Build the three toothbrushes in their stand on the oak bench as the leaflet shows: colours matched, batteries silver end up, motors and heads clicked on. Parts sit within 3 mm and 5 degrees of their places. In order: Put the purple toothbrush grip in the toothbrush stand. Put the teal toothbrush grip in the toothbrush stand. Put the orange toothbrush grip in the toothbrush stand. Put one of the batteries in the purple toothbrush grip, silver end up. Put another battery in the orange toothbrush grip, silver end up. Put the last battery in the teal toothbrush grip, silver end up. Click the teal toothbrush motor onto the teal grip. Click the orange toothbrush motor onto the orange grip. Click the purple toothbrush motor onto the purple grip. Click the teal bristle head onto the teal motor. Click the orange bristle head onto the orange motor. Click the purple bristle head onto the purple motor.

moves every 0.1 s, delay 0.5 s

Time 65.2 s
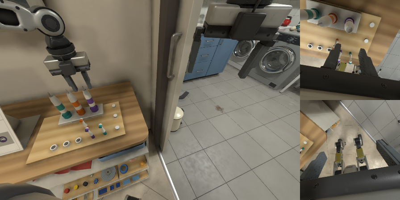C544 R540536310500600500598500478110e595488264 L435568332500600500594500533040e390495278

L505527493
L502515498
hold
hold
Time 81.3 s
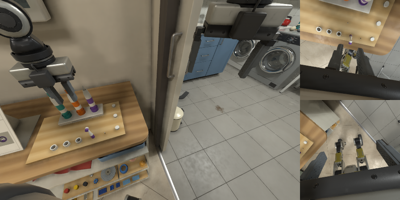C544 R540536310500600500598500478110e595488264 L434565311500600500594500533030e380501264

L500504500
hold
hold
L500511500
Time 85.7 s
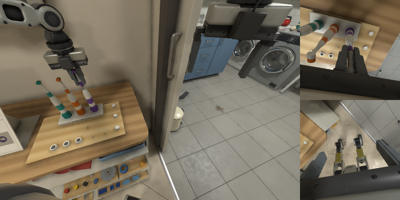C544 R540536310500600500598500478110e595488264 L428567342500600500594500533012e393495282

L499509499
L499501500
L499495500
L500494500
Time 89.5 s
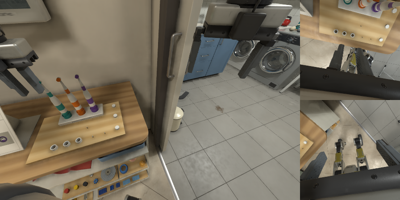C544 R540536310500600500598500478110e595488265 L416551309500600500595500533027e373516254

hold
hold
hold
hold
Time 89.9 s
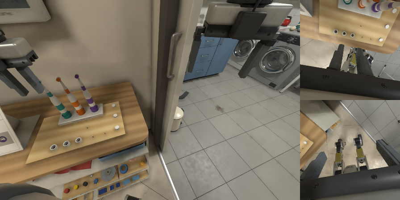C544 R540536310500600500598500478110e595488264 L416550309500600500595500533027e373516255

hold
hold
hold
hold
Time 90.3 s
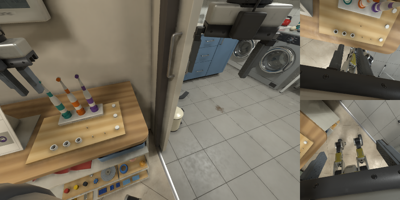C544 R540536310500600500598500478110e595488264 L416551309500600500595500533027e373516255

hold
hold
hold
hold
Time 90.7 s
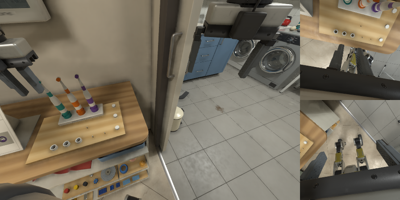C544 R540536310500600500598500478110e595488264 L416551309500600500595500533027e373516255

done
